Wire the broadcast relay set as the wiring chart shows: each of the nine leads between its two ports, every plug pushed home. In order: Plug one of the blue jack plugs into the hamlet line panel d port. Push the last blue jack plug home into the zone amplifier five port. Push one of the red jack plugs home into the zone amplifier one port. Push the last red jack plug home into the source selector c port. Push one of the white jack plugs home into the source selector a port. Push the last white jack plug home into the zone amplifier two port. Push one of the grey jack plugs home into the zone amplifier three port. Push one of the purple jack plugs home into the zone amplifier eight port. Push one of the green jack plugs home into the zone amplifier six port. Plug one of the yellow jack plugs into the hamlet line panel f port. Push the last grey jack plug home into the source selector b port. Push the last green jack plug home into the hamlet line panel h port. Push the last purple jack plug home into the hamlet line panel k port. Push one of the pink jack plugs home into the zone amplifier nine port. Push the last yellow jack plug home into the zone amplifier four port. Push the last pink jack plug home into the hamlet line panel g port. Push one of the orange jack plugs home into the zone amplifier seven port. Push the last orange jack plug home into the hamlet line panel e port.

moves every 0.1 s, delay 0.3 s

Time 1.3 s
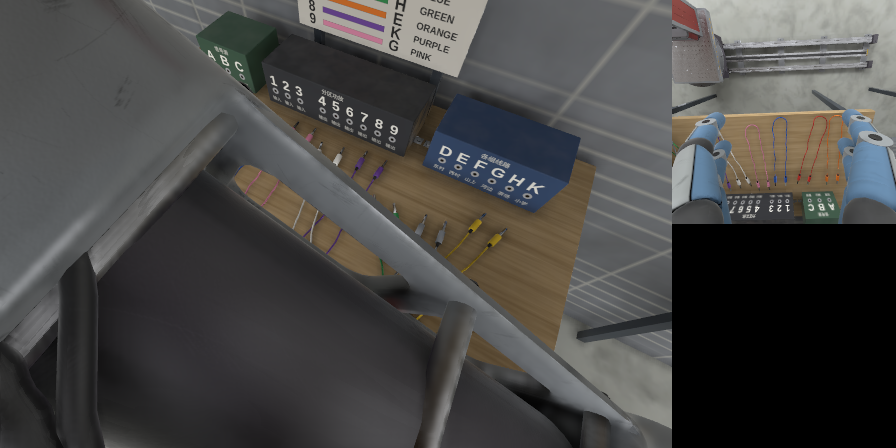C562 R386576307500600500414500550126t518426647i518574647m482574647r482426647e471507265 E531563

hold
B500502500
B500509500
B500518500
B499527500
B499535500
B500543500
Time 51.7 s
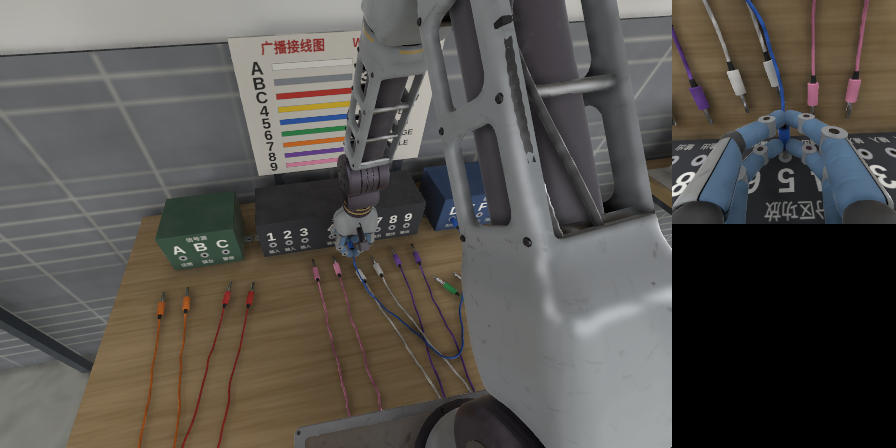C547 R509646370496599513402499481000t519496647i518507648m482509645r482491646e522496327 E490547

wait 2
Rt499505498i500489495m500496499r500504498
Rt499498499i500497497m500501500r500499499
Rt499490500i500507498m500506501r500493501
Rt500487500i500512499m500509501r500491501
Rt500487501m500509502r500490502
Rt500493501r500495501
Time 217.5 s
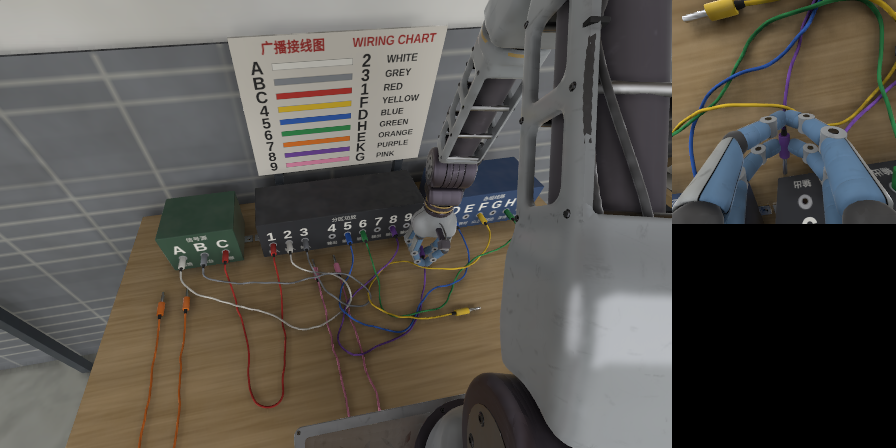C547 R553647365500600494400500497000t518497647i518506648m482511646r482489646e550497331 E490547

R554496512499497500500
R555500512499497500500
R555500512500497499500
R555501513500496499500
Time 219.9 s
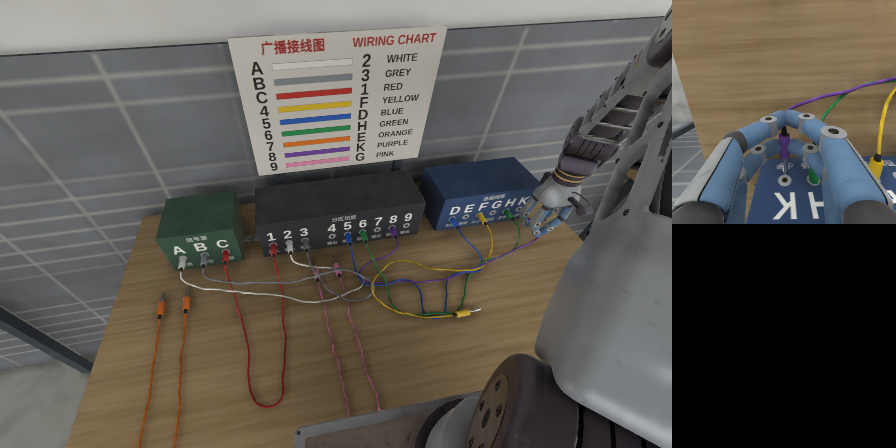C547 R630647387501600496402500482000t518498647i518507648m482511646r482489646e593517333 E490547

R499500508
R499500509
R498499511
R498498514
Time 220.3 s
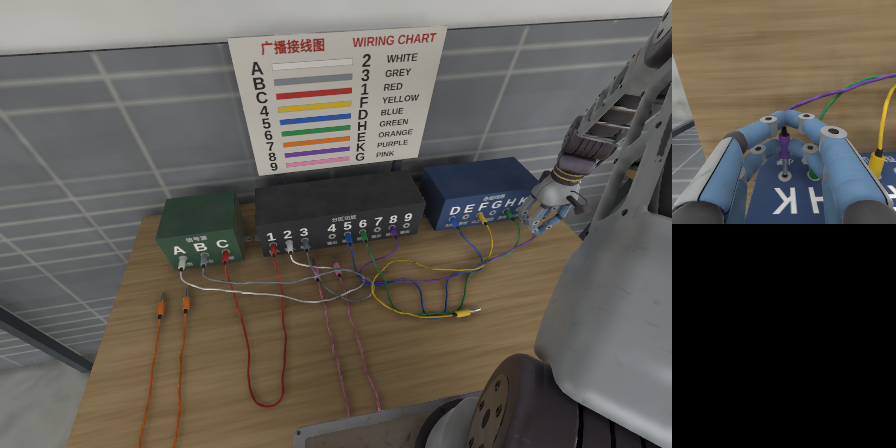C547 R630647388501600497402501481000t518498647i518507648m482511646r482489646e593517333 E490547

R497499516502500501500
R497499518503500501500
R497499515503500500500
R497499514
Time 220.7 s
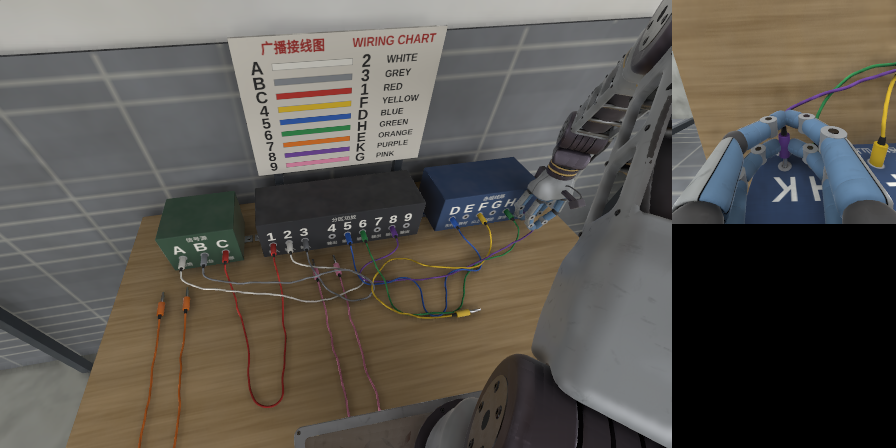C547 R629646393501600497402500481000t518498647i518506648m482511646r482489646e592519335 E490547

R499499509
hold
R500499503
R501500498
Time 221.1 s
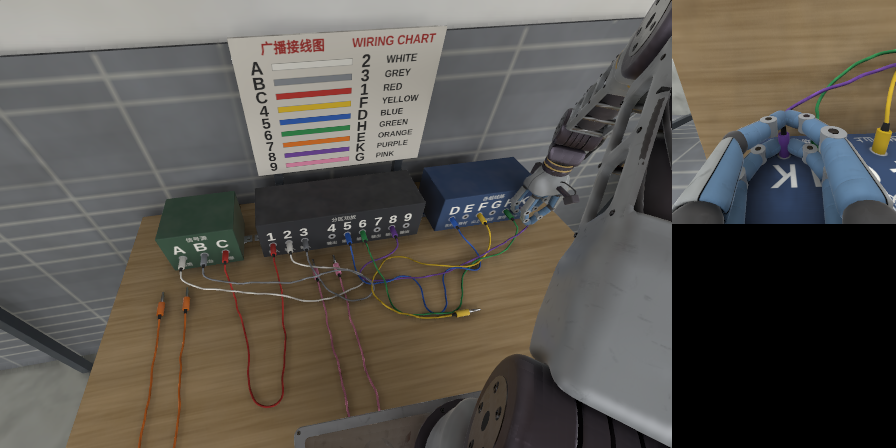C547 R628647397500600498402500482000t518498647i518506648m482511646r482489646e591521337 E490547

R501500498
hold
hold
hold
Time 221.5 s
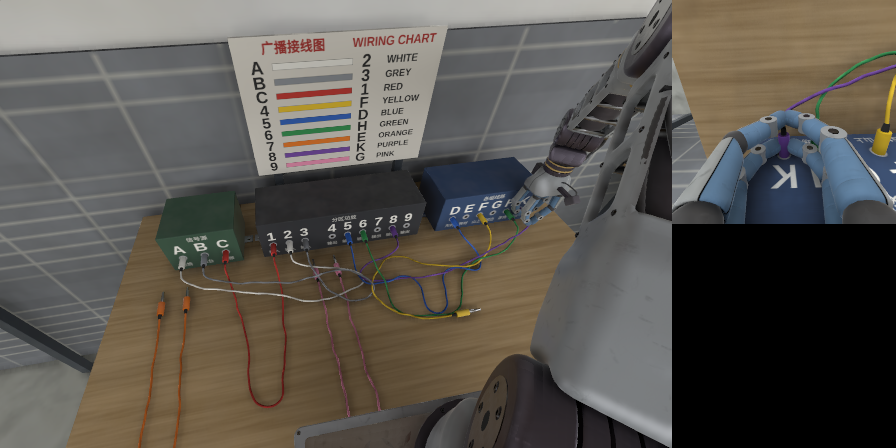C547 R628646396500600499402500482000t518498647i518506648m482510646r482489646e592521336 E490547

R500499499500500501500i500455464m500459471r500543470
Rt500521486i500466476m500468481r500534480
R500499499t500501496i500490492m500489494r500512494
R499496498t500486500i500509498m500505500r500495500
R497486495t500484500i500512499m500508500r500493500
R492477490t500487501i500513501m500509501r500493500
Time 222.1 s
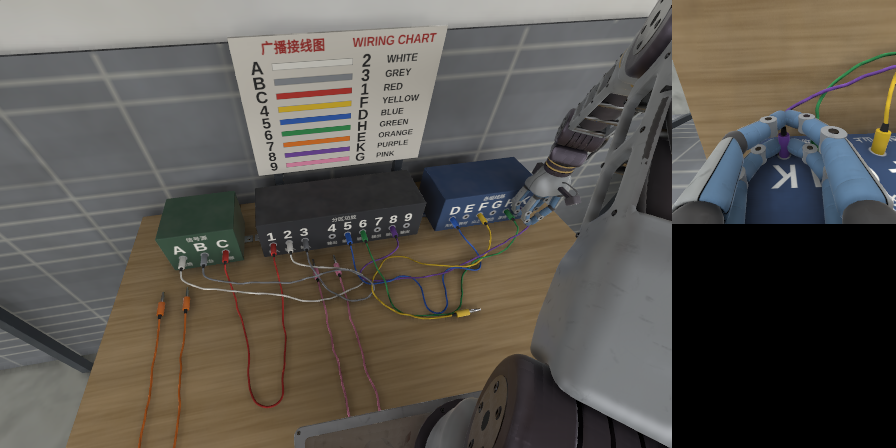C547 R628646396500600499402500482000t519497646i518507648m482511646r482489646e592521336 E490547

R477475483t500494500i500508501m500506501
R463480478499500500500t500499500r500499500
R454488476i500500501
R450496476499499500500i500499500
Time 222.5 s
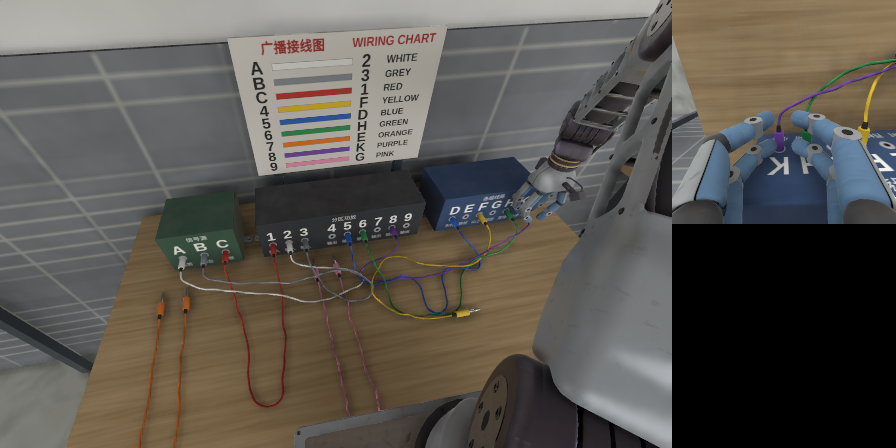C547 R625640393500600500402500482020t518482646i518517646m482518646r482482646e590516333 E490547

R449500476498499500500
R449501476
R448500476
R448499476499500500500
